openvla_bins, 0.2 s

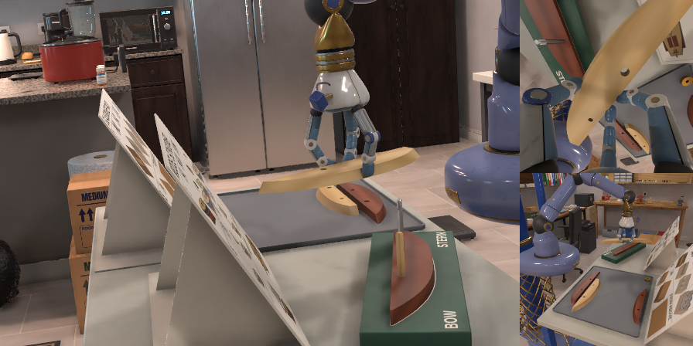R 136 -13 1265, 13 97 19, -57 -9 82, 44, tips 0 -47 147, 13 16 142, -15 16 142. Base. Camera 441, -9 -97 -22

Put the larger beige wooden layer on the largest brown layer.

140 135 95 122 73 114 51 128 128 128 128 128 128 128 128 128 128 128 128
